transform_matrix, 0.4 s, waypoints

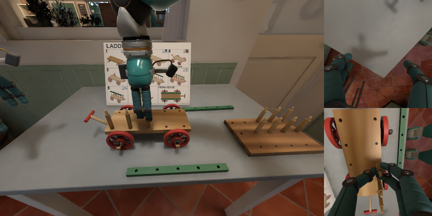R 437 29 860, -8 -2 -100, -100 1 8, 0, tips 0 -9 145, 12 12 148, -12 2 144. L 439 379 881, 1 0 -100, -85 -53 0, 118, tips 0 69 145, 12 -67 147, -12 -67 147. Base. Head -3 36. Camera 196 -4 1051, 81 -4 -58, -5 -100 0
right matrix: -0.011 -0.996 -0.083 0.437 -1.000 0.013 -0.023 0.029 0.024 0.083 -0.996 0.860; gripper: 0.000; thumb: 0.000 -0.009 0.145; index: 0.012 0.012 0.148; middle: -0.012 0.002 0.144
left matrix: 0.534 -0.846 0.007 0.439 -0.846 -0.534 -0.003 0.379 0.006 -0.004 -1.000 0.881; gripper: 0.118; thumb: 0.000 0.069 0.145; index: 0.012 -0.067 0.147; middle: -0.012 -0.067 0.147
base: 0.000 0.000 0.000
head: -0.051 0.620

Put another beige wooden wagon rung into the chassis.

right matrix: -0.011 -0.997 -0.082 0.437 -1.000 0.013 -0.022 0.030 0.023 0.082 -0.996 0.855; thumb: 0.000 -0.001 0.142; index: 0.012 0.000 0.143; middle: -0.012 0.002 0.143
left thumb: 0.000 0.068 0.145
head: -0.053 0.619
